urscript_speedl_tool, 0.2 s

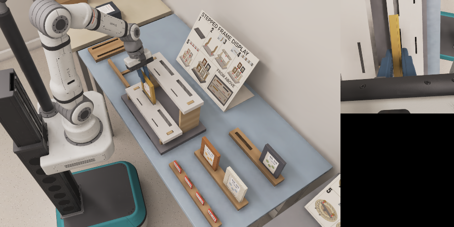R -113 1054 986, 23 95 -22, -84 8 -53, 14. Base. Camera 1252, 0 80 60, 100 0 0

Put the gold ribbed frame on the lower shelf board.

speedl(in_tool([-0.007, 0.004, 0.021, 0.01, -0.04, 0.01]), a=5)
rq_move(254)
set_base([0.000, 0.000, 0.00])
